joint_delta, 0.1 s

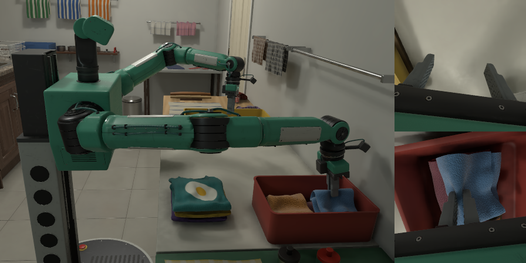R joints 100 26 -110 42 -75 75 13, 844 -343 99, 20 1 -98, 0 -100 -1, 10. L joints 118 42 -112 89 -63 84 22, 630 241 185, -3 -14 -99, -34 -93 14, 80. Torso joints 504. Base. Camera 315 -1192 610, 11 93 -34, 99 -10 3

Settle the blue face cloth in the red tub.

R500501500504499499503497 B500500500
